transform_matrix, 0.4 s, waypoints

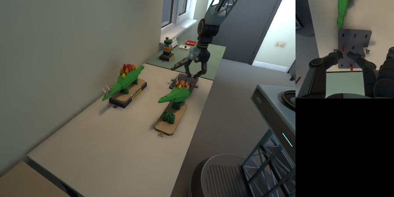R 401 -371 101, 7 -4 -100, 93 -35 8, 12, tips 0 -19 176, 30 125 157, 0 17 178, -30 124 158. Base. Camera 586 510 569, 8 -79 -61, -99 -12 2
matrix: 0.355 0.932 0.071 0.401 0.935 -0.353 -0.044 -0.371 -0.016 0.082 -0.997 0.101; gripper: 0.012; thumb: 0.000 -0.019 0.176; index: 0.030 0.125 0.157; middle: 0.000 0.017 0.178; ring: -0.030 0.124 0.158
base: 0.000 0.000 0.000

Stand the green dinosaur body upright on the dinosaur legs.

matrix: 0.354 0.932 0.078 0.396 0.935 -0.353 -0.028 -0.380 0.002 0.082 -0.997 0.084; ring: -0.030 0.125 0.157
